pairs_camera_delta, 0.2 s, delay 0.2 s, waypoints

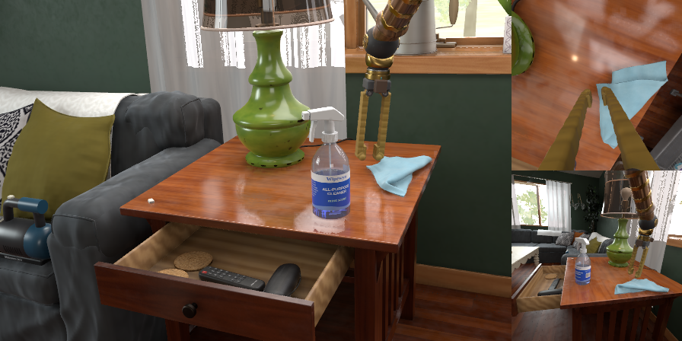R 335 -52 1615, -3 95 32, 100 1 8, 26. Camera 1188, -7 -94 -33

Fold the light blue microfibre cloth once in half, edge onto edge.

position x=-10 y=+28 z=+8
